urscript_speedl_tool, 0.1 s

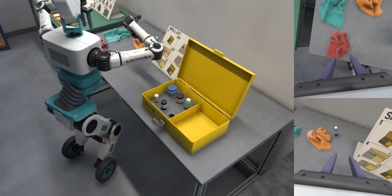R -18 846 1610, 39 81 44, 74 0 -67, 50. L -452 765 1729, 5 100 7, 81 0 -58, 56. Base. Camera 994, -1 65 76, 100 1 0

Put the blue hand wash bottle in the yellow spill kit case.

speedl(in_tool([0.113, -0.116, 0.132, 0.10, 0.27, -0.23]), a=5) # right
rq_move(155) # right
speedl(in_tool([0.000, 0.000, 0.000, 0.00, 0.00, 0.00]), a=5) # left
rq_move(143) # left
set_base([0.000, 0.000, 0.00])
